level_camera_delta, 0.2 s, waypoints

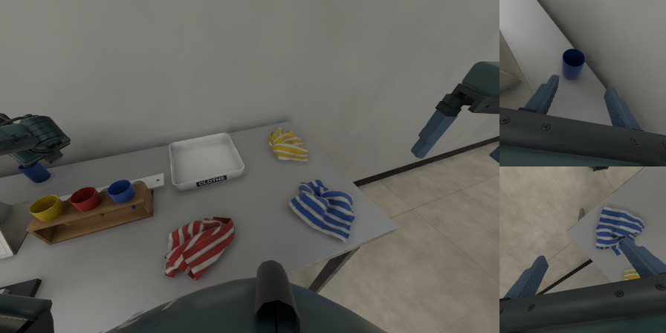R 333 183 232, 0 100 0, -100 0 10, 110. L -630 363 436, -73 60 32, 40 0 92, 68. Base. Head 6 43. Camera 478, 0 68 73, 100 0 0

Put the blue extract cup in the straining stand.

L480508502501498501500 B500500500
